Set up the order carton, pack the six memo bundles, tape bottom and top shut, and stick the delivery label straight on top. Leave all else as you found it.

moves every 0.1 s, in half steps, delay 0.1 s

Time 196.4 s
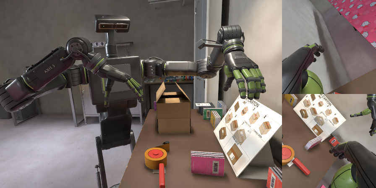C513 R485533392507600501598493516096t515488623i521606624m504606625r487607622l472603603e392523389 L574531378499600493513507599096t515532610i521374610m504372610r485378611l466386595e587519473

Lr500495496l502495494
Lt500501499
hold
Ll499498498
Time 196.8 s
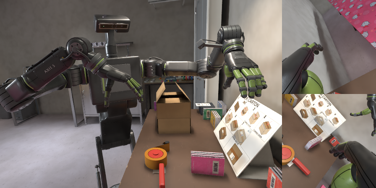C513 R485533392507600501598493516096t515488623i521606624m504606625r487607622l472603603e392523389 L574531378499600493513507599096t515536606i521370607m504370608r487370605l470378587e587519473

R494498499500502500500 L493498505500504500500t500497502i500502501m500501501r500503503l501502502
R483496490503508496500 L482500516500518498500t500494505i500505503m500502501
R470492482505514495500 L470502526500532498500t500497503i500503503m500503503
R463490477507518495500 L463504531500538498500t500493505i500505503m500503501
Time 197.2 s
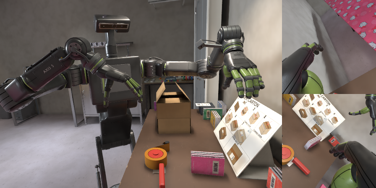C513 R484533391508600502599492514096t515488623i521606624m504606625r487607622l472603603e390523390 L572531380499600493519507598096t515534608i521372608m504371609r487372607l471379588e587519473

R463490477507518493500 L461504533500538498500t500501499i500499499m500500501
R465492477505518493500 L463502531502538498500t500493504i500504502m500503501
R467492477505518495500 L463504531502538498500t500503498i500498499m500499500
R467490475505516495500 L463504531500538500500t500495503i500503502m500502501
